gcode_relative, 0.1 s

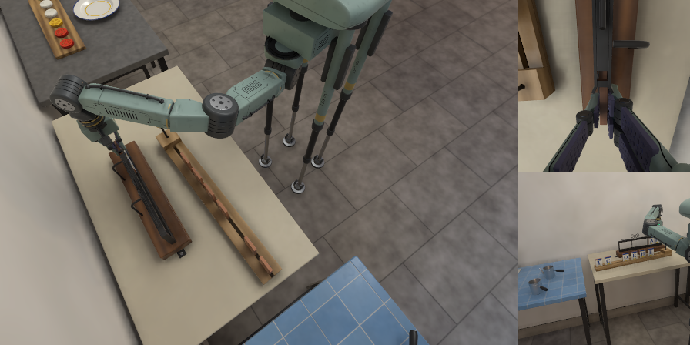R 801 -214 120, -1 0 -100, 97 -24 -1, 8. Base. Camera 839 435 864, -33 -30 -90, -67 74 0

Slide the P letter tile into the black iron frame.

G91 G1 X0.0 Y0.0 Z0.0 A0.0 B0.0 C0.0 S24.3
